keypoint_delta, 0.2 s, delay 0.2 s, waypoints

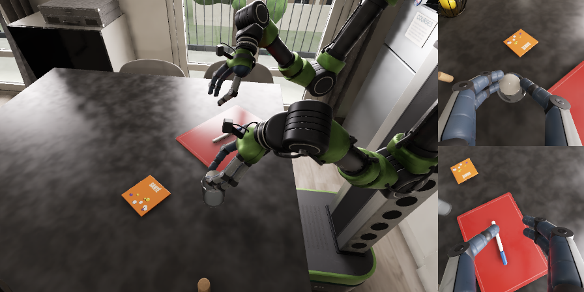R 5 385 611, -53 82 -21, -36 0 93, 39, tips 0 -29 146, 12 27 147, -12 28 147. L -2 420 337, -68 72 -14, -5 15 99, 29, tips 0 23 145, 12 -21 146, -12 -25 147. Camera 1399, 1 70 71, 100 -2 0

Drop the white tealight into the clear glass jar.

R500500500499501505501500496t500500500i500500500m500499501 L500504501500500505501499495t500503500i500496500m500498500
